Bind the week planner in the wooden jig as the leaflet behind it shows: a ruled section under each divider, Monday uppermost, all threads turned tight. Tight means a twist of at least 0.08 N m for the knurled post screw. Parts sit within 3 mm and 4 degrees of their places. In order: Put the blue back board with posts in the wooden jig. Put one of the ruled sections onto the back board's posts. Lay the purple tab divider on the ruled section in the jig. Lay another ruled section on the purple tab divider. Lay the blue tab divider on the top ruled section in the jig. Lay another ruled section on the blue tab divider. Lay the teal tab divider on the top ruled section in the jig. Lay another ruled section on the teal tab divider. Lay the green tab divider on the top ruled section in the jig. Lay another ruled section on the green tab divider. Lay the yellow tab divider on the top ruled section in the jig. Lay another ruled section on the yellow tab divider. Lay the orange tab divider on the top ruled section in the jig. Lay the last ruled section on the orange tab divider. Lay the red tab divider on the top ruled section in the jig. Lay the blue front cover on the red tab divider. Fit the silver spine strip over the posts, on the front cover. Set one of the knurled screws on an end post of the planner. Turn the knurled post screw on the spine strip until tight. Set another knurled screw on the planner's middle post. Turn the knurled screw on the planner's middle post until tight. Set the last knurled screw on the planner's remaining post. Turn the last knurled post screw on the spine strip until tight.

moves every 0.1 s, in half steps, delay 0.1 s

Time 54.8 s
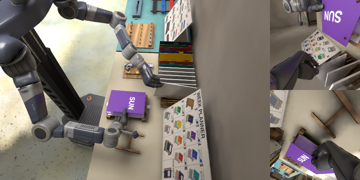C557 R475716356515510598499600490000t515540623i524552625m506552625r490543556l478542551e389682321 L524690384586550490511500599000t514460625i523446626m501446625r490460562l479460556e465666490

R499504503499496498500 L498386501i497517492r500500497l500500498e534422502
L498386501e530422497
R498500501 L498390501t503468484r500499497l500499498e524424495
L498408501
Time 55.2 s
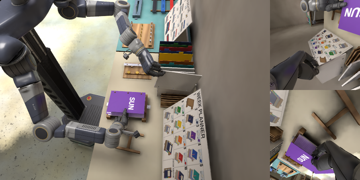C557 R475717356512510599500600490000t515540623i524552625m506552625r490543556l478542551e390682321 L524665384586550490511500599000t515460625i524446626m502447625r490460559l479460554e472649491

L496432502
L498464501r500499499l500499498
hold
L499498503
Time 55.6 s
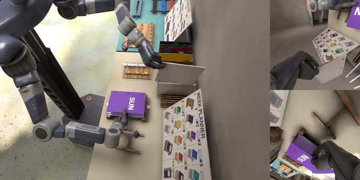C557 R475717356512510599500600490000t515540623i524552625m506552625r490543556l478542551e390682321 L524654384586551490511500599000t515460625i524446626m502447625r490458557l478458551e475639491

Lt502468484r499499499
hold
hold
hold
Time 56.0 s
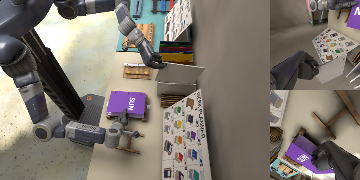C557 R475717356512510599500600490000t515540623i524552625m506552625r490543556l478542551e390682321 L524654384586550490511500599000t515460625i524446626m502446625r490457556l478458551e475639491

L499498503
hold
hold
Lt501468485i496517492m503515492
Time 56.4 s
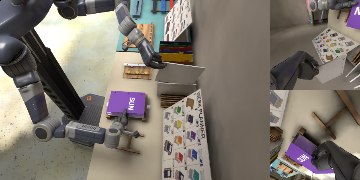C557 R475717356512510599500600490000t515540623i524552625m506552625r490543556l478542551e390682321 L524654384586550490511500599000t515460625i524446626m502446625r489457556l478458551e475639491

hold
R499502503496500502500 L495498503503500497500
R499508503490500502500 L489498505505502496500
R497514503484500503500t501509497i499496498m500496498 L481498507510504493500t503467483m500515491
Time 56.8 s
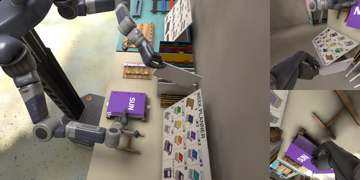C557 R475717356512512599499599488000t515540623i524552625m506551625r490543556l478542551e390682320 L524654385586550491512498599000t513462625i527451624m505445626r489457556l478458551e475639491

R498514505476498505500t500501500i500499500m500499500 L473498508517506488500
R498510505467498504500t500499500i500501500m500501500e509482485 L465496510522506486500t504466483m499514492
R499504503464500503500t500498500i500503500m500503500 L463496510524508485500i493512494m496512494
R497500497464500503500t500497500i500504500m500504500 L463496510524508485500
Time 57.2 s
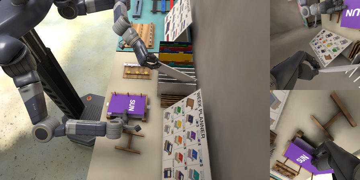C557 R475721357510532594497595468000t515538624i524553625m506553625r490543556l478542551e391680319 L518653386590543493515484598000t512461625i526452623m510445626r489457556l478458551e475636491

R498500490464500503500t500496500i500504500m500504500 L463496510524508485500t507466484m496514493
R497504484470500503500t500499500 L463496510526508484500t508467484m498516491
R495508480481500502500 L463498510526508484500e503460497
R494502472492500502500t500494500i500508500m500508500r500499502l500499501 L463498510524508485500t509466484i493512494m497515492
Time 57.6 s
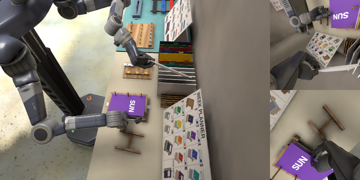C557 R475723353510553584495585447007t515535624i524557625m506557625r490543556l478542551e393676316 L510652388594533494518464592000t512461625i526452624m510445626r489457556l478458551e475629491

R495490460498502501500t500490500i500511500m500511500r500498506l501498505 L461498511524508485500t509466483m495513493
R499464465500504500500r500499504l501497505e501480482 L461496511524508485500t509466484m496514492
R508432483502508499500t500494500m500505500r500497504l501498505e511470480 L463496510524508485500t510466484m499516491
R516406501502512499500r500498504l500500503e520466482 L464496512524508485500
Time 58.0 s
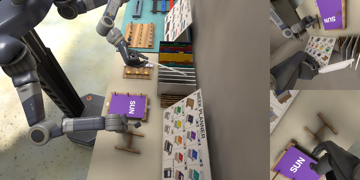C557 R475718346511555583493584446026t515527624i524568625m506568625r490541561l479539555e392674314 L503652390597524493519447582000t512461625i526451624m505445625r489457556l478458551e476621489

R520396515502514499500l500500503e528464485 L464496512526508484500t510466483m501516491
R523394522502516499500e536462488 L464498512526510484500
R526394528503516501500r500501502e542460492 L464496512523510483500
R525396530503516501500e546456494 L465496514523508483500i493515492m502515491
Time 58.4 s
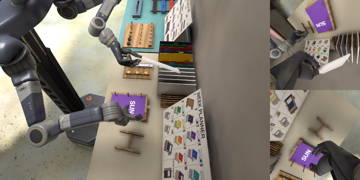C557 R480696349521554582487584448029t515525624i524568625m506569625r490539564l478539559e397666310 L495651392598514489517430569000t513463625i526450625m502447624r489457556l478458551e475614486

R526398532502516499500l501500501e547454498 L464496512524508485500
R528398533501516497500e549452502 L466498511522506486500i493516492m501514492
R529398535502516499500e551448505 L469498510520506486500m498510495
R528400538502516499500e553446511 L477496508516504491500
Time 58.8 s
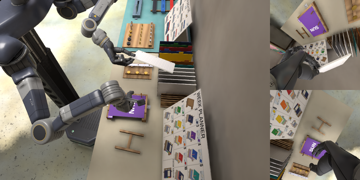C557 R487674356531553579481585450029t515525624i524568625m506569625r490540566l479539560e407656309 L488650395599505485512418556000t514462625i525449625m507447624r489457556l478458551e475608481

R532402540502516499500e553442515 L487498506508502494500t508465483i495516492m499511494
R533404544502514499500e551426514 L493500503
R535406548502514499500e544416515 Li496516492m500512493
R532420547502514499500e541430523
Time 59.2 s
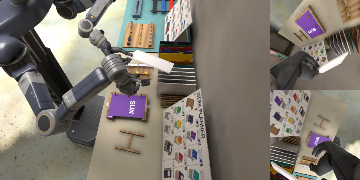C557 R495653364540552575475585454029t515525624i524568625m506569625r490540566l479539560e418642312 L486650395599502484510414551000t514462625i524448625m505447624r489457556l478458551e474605478

R526444543502510499500 Li497515493m500511494
R516468530 L497498503502500499500t506465482i502513494m499509495
R507486515
Lm498511494
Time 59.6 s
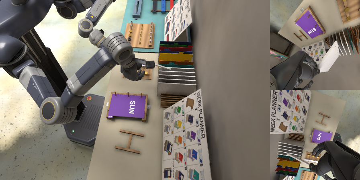C557 R500642372544552573473585456029t515525624i524568625m506569625r490540566l479539560e426631317 L486650396599502484510414550000t520460625i521445626m507448624r489457556l478458551e474605478

L497498499t500468483i496520491m498510494
hold
Lt497468483i492522490
hold
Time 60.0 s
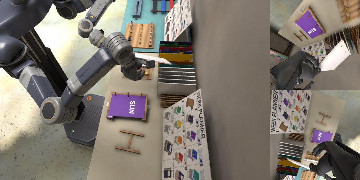C557 R500642372544552573473586456029t515525624i524568625m506569625r490540566l479539560e426630317 L486650395599502484510414550000t524461625i529447625m505450623r489457556l478458551e474605478

Lt496466483m500509495
Lt495467483i494520491m500507496
L496498502499502498500
L496498502500506496500t495467483i496519491m500506497
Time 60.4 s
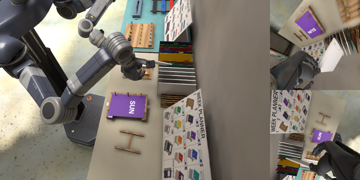C557 R500642372544552573473586456029t515525624i524568625m506569625r490540566l479539560e426631317 L486650395599502483510414550000t521460625i522445626m505451622r489457556l478458551e474605478

L497500503501512493500
L497500503502516490500t494468484
L497500503503520488500
L497500503502524486500
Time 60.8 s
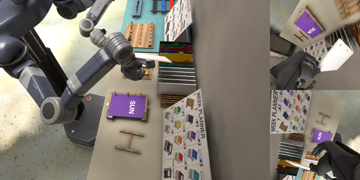C557 R500642372544552573473586456029t515525624i524568625m506569625r490540566l479539560e426631317 L485650395596497474510413548000t521461625i527446625m506448624r489457556l478458551e474605481

L497500503502524486500
L497498503502524486500t494466483m499509495
L496498502502526486500
L499500503502524486500
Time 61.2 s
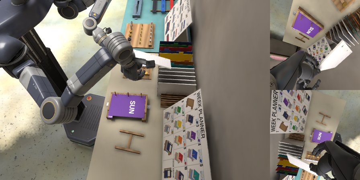C557 R500642372544552573473586456029t515525624i524568625m506569625r490540566l479539560e426631317 L485649395589488457510411545000t520461625i527447625m507449624r489457556l478458551e472606490

L497500503503524488500t493466482
L496500502503522488500e489522549
L496498502502516490500e493532538
L498498501499510494500
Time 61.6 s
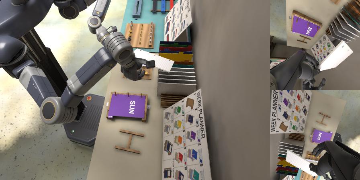C557 R500642372544552573473586456029t515525624i524568625m506569625r490540566l479539560e426631317 L485650395579481442509410542000t519462625i527447625m507448624r489457556l478458551e470608500

L500498500500506496500
hold
Lt493466482
hold
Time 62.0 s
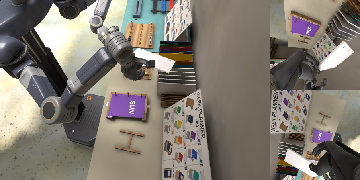C557 R501642372544552573473586456029t515525624i524568625m506569625r490540566l479539560e426631317 L485650394577480439509409541000t519462625i527448625m507448624r489457556l478458551e469610503

hold
R503506505504498500500
R509514514509494500500t500503500i500497500m500496500
R515524524514490502500t500504500i500496500m500495500
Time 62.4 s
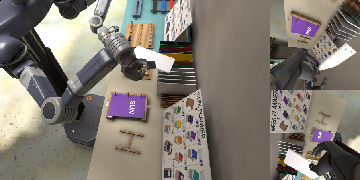C557 R501643373543550575473587458029t515525624i524568625m506569625r490540566l479539560e426631317 L485649394577480439509409541000t516462625i527449625m507448624r489457556l478458551e469610503

R519530531517490503500i500496500m500495500
R519528536514492502500t500501500i499500500m499500500
R515522533507494501500t500503499i499498499m500498499l500500499 L496498502
R509514524t500501500i500497500m500497500l499500500
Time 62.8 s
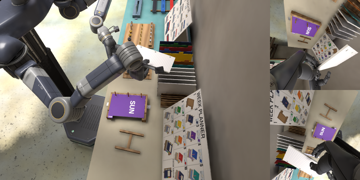C557 R505649380537542583474590465021t515528624i524565625m506564625r490540566l479539560e429637321 L485650394577480439509409541000t515462625i526449624m507447624r489457556l478458551e469610503

R506508517t500503500m500496500l500499500
Rt500502501i500497501m500496501l500500501
Rt500503500i500496500m500496500l501500500
Rt500503500i500495500m500495500
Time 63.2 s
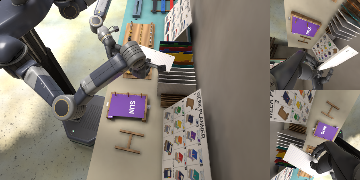C557 R507650383536542583474590465014t515531624i524561626m506560626r490540566l478539560e431638323 L485649395577480439509409541000t515462625i526449624m507447624r489457556l478458551e469610503

Rt500504500i500495500m500495500
R496498502i500495500m500495500 Li493515493m498511494
Rt500503500i500495500m500495500
Rt500504500i500495500m500496500 Li494514494m499513493
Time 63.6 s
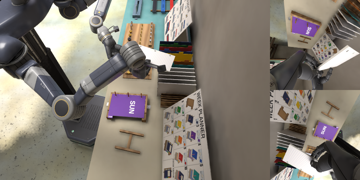C557 R507650383536542583474590465004t515535624i524555626m506554626r490540566l479539560e431638323 L485649395577480439509409541000t514462625i525449625m505447624r489457556l478458551e469610503

Rt500501500i500499500m500498499 Lt498473489i496511496m501511494
Rt501509497i499496498m500496497r500500499l500500499 L496498500500500500500t499491497i499504498m501504498
Rt502517493i498493496m499492495r500500497l500500497 Lt501501500i501500499m500499500
Rt502520492i497491496m499490495l501500497 Lt501502499i501498499m499497500
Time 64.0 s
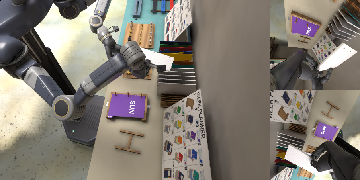C557 R507650383536542583474590465001t515536624i524552625m506553625r490540565l479539559e431638323 L485649395577480440509409541001t514463625i524447625m506448624r489457556l478458551e469610503

Rr500500497 Lt500502499i501498499m500496500
Rr500500497l501501497 Lt499503500i501497500m499495501
Lt500504500i500493501m500494501r500500503l500502504
Rt502520492r500500497l500500498 Lr500501504l500501503
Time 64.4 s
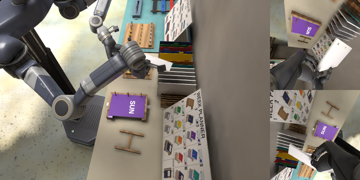C557 R507651383536543583474590465000t515537624i523552625m506552625r490540561l479540555e431638323 L484649395577480439509409541009t514467625i525444625m505443624r489457556l478458551e469610503

Rr500500497l500500498 Lt501501499i499496500r500502507l501502506
Li499499500r500501504l501500503
L496500502t500499500r500499503l500500503
R497498499r500501498l500501498 L490502507m501499500r500500502l500500502
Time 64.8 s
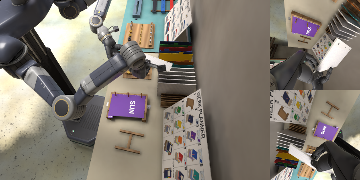C557 R507650383536543583474590465000t515537624i523552625m506552625r490540558l479540553e431638323 L484649395577480439509409541015t515469624i524439625m506439625r490459563l478460556e469610503

R496500495502500499500 L482504513t500499500
R491502476e486502484 L471506524498498501500r500500502
R485506452504498498500r499502499l500501499e478508475 L466506536497496503500r500500502l501500501
R476516428507496497500e461522463 L479504540494494511500
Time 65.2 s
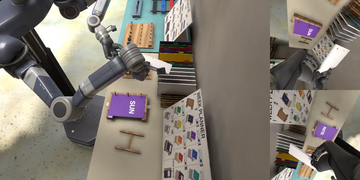C557 R506651379537542583475590466000t515537624i523552625m506552625r491541557l479541551e430638322 L480651399578480440510410542014t515468624i524439625m507438625r490459565l478460558e468612505

R466530412511494495500 L500502539491490519500r500501501
R456544410513490494500 L519500537488486526500l500501501e465522562
R449554418516486492500 L530498537485486529500e457528564
R446564430519486489500 L537500538483484530500
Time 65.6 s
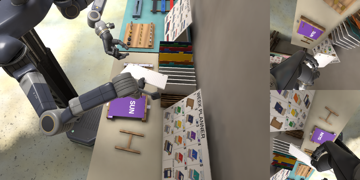C557 R498659361533533588480594472000t515537624i523552625m506552625r490542556l478542551e419646313 L482652407585489448520416550014t515468624i524439625m507438625r490460566l479461559e462615515

R446572439521486488500 L538502540485484529500t500498500i500502500m500502500
R443580449522484490500 L538504540485482529500t500495499r500500499l501500499
R443586458522484490500 L540506539485482529500t500498500r501500500l501500500
R445592472522484490500e449558513 L541508541483482530500t500495499i499503499m500502499r500500499
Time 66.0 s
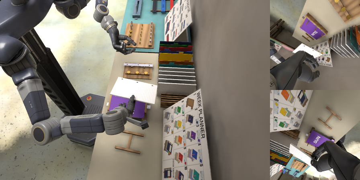C557 R486674348525516596490599486000t515537624i523552625m506552625r490542556l478542551e403662310 L491653416592503460530428563010t515465624i524440625m507440625r490460566l479461559e453615526

R450596483520484491500e457550517 L542510543483482530500t500501500i499500500m500500501r500500501
R458598500517486490500e470548525 L542512543484482527500i500499500e472502521
R467596515514490491500 L542514543484482527500t500503501m500500501e477508517
R480584524509494496500 L542516543482482528500e479492512
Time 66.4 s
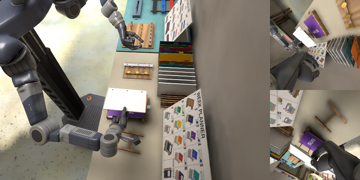C557 R476695346515500599499600500000t515537624i523552625m506552625r490542556l478542551e393674314 L500656425594519471535444575009t515465624i523441625m507440626r490460567l479461560e445613531

R489568525504496498500 L544518544484482527500r500500499e483490510
R496544520 L545522545484482527500e487508510
R497522512 L545524545481480526500e492512506
R498506505500500500500 L545528545481480526500e494520507
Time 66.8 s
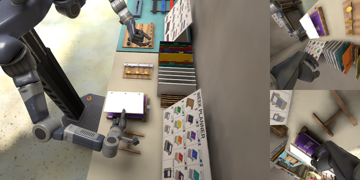C557 R474708350512497599500600503000t515537624i523552625m506552625r490542556l478542551e391680319 L511661435591536480534462586011t515466625i524440625m507441626r490460566l479461560e441613534

R498500501 L546532547481480526500e497538508
Rt501520492i499492497r500501500 L547538549480480524500
L549544550480480523500
L549556550478480519500
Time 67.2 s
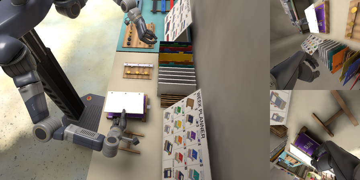C557 R474709351512497599500600503000t515537624i523552625m506552625r490543556l478542551e391681320 L521670446585551487525481595011t515466625i524440625m507441626r490460566l479461560e439621536

L546568547479480512500e489592501
L535578539481484502500e482596495
L525576530486488493500
L512556517491494491500
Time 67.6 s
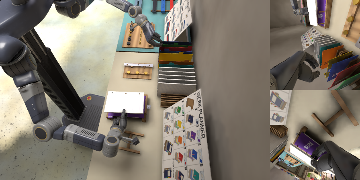C557 R474709351512497599500600503000t515537624i523552625m506552625r490543556l478542551e391680320 L531686455583554490514498599011t515466625i524440625m507441626r490460566l479461560e436642537

L503532507497496493500
L500512500
hold
hold
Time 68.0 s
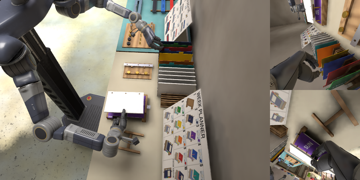C557 R474709351512497599500600503000t515537624i523552625m506552625r490543556l478542551e391681320 L532692457586550491511500599011t515466625i524440625m507441626r490460566l479461560e432655535

L498498501
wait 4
R497498499 L497498499
hold
Rt501521492i499493498
L497498499
hold
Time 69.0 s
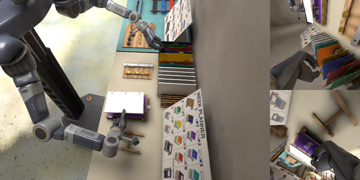C557 R474709350512497599500600503000t515537624i524552625m506552625r490543556l478542551e391680320 L532692457586550491511500599011t515466625i524440625m507441626r490460566l479461560e432654535

R498500501 L496500500499502498500
R500504509501502497500 L486508502497506499500
R500506520503504497500 L477520506494512501500
R500508524502504495500 L470534507490518502500
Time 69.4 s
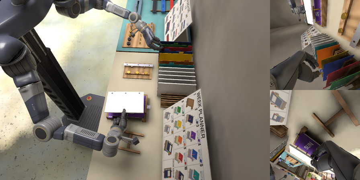C557 R475709352513496599501600504000t515537624i524552626m506552625r490543556l478542551e391681320 L530693457586550487514501599011t515466625i524440625m507441626r490460566l479461560e430658534

R502508523500504496500 L474542505490520502500e469566470
R500510513 L495540503492514502500e494544472
R500510504 L515530500494508501500e513526476
R500512500 L522520501496504500500
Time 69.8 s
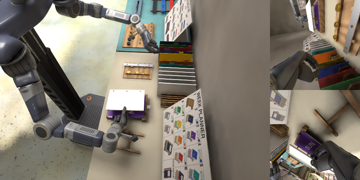C557 R475711355515496599503600504000t515537624i524552626m506552625r490543556l478542551e389684323 L527702457583550474526508596011t515466625i524440625m507441626r490460566l479461560e424671528

R497510499 L520514504496500500500t500495500i500503500m500505500
R496506500 L511506504t500494500i500504500m500506500
R496504500500504500500 Lt500494499i500504500m500506499
R496502500500506500500 Lt500494499i500505500m500505499
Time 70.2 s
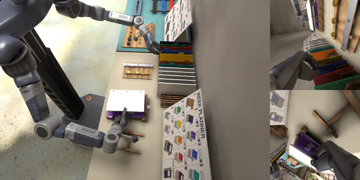C557 R475714355516496599503600504000t515537624i524552626m506552625r490543556l478542551e390684323 L531704458582549472526511596002t515462625i524443625m507446626r490460566l479461560e427674525

R496500500502506499500 Lt500499500i500505500m500501500
R497500499502506499500 L498496501t500501500i500505500
R498502501500504500500 L498488501t501489496i499504498m499506497r500500499l500500499
R498502501i498493496m499492496 L497468499502494499500t502477490i498508496m499511494r500500497l500500497
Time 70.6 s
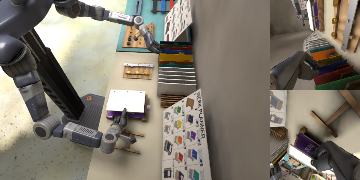C557 R475714355520495598503600504000t515537624i524552626m506552625r490543556l478542551e387686324 L531704458582549472526511596000t515462625i524447626m507447626r490460566l479461560e427674525

R498502501499496498500 L497448499506490499500t504469485i497512494m498514492e507458530
R498504501 L497428497511482499500i497512494r500500497l501500497e516422545
R498504501500496500500 L497416495513478499500i496513494m496515492r500500497l501499497e528388551
R497502499 L495402494508484498500e530382541
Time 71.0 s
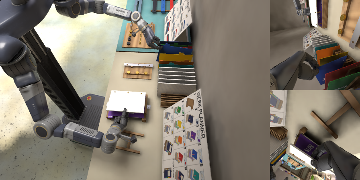C557 R475715356518496598504600504000t515537624i524552625m505552625r490543556l478542551e388686324 L531692458585550484516505599000t516459624i524448625m509448625r490460562l479461556e428664531

L496394495r500500497l500500498e522392529
L497390499l500500498
L497392499r500499497l500500498
L497410499e505440506
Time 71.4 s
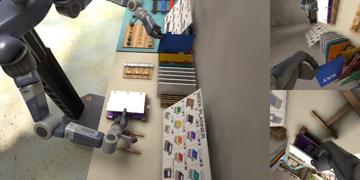C557 R475716355517496598503600504000t515537624i524552625m505552625r490543556l478542551e389685324 L531669458586550489511502599000t516459624i523447625m508449625r490460559l479460553e433641538

L497434499e505456502
L497464499r500499499l500499499
hold
hold
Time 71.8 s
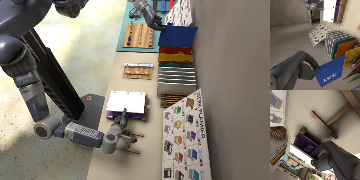C557 R475716355517496598503600504000t515537624i524552625m505552625r490543556l478542551e389685324 L531657457586551489512502599000t516459624i523447625m508449625r490459557l479460552e434631539

Li497513494r499499499l500499499
hold
hold
R498502501494498501500 L492498493503500497500
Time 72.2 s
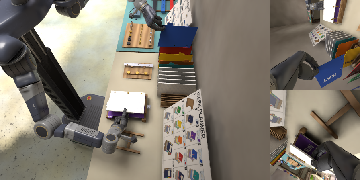C557 R475716355517496598503600504000t515537624i524552625m505552625r490543556l478542551e389685324 L531658457586550489512502599000t516459624i522447625m508449625r490458556l478459551e434631539

R498508501485496505500 L486496484509502496500
R501512502475494507500 L475494470515506493500
R501514502470494507500 L468494460518510492500
R498510501480496505500 L476496471513508494500
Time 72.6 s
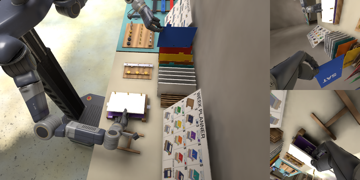C557 R475718356514510598500599490000t515537624i524552625m505552625r490543556l478542551e390684323 L528657453587548490515494599000t516459624i522447625m508449625r490458556l478459551e434626539

L489496490e505506497
Rt501518493i498494498m500493497 L495498498e503532501
R498498501487498501500t500507497i499497499m500497498 L485496483507504497500t502471485m497514491r500499499e511504495
R499500503473498504500t500499500i500501500m500500499 L469494461518508492500e520458486
